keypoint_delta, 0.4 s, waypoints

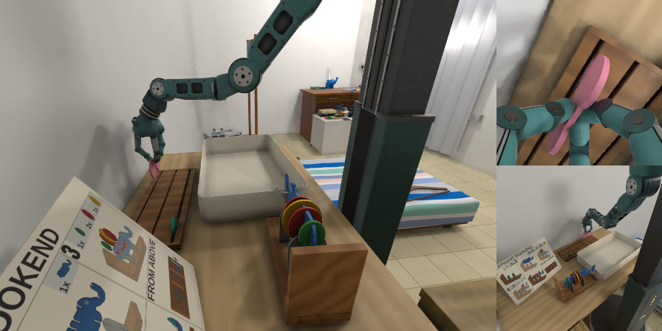R -337 307 729, 0 100 0, 99 0 12, 1, tips 0 -13 151, 6 3 150, -6 3 149. Base. Camera 404, -1 42 91, 100 2 0

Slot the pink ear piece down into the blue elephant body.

R518406488489500496510501503t500522486i480486484m520488484 B500500500
